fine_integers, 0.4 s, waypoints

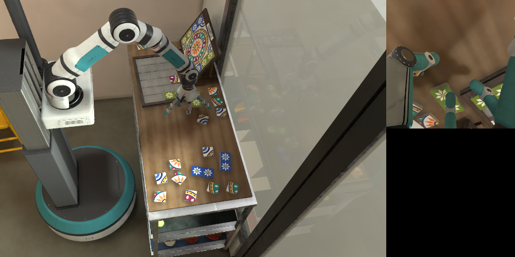R 603 43 86, 0 -6 -100, -3 100 -6, 64, tips 0 -40 146, 112 -36 130, 24 32 146, -23 32 146, -112 -36 130. Base. Camera 313 -1005 1539, 17 52 -83, 98 -18 9
60341,4320,8558,-541,31366,-931,6355,0,-4007,14635,11196,-3612,12983,2354,3228,14620,-2326,3168,14627,-11191,-3614,12987,0,0,0

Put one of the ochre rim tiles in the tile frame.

64742,-9899,8282,-157,31371,-476,6425,0,-4013,14632,11305,-3650,12951,2374,3238,14620,-2325,3185,14622,-11298,-3651,12956,-18,-2,-5
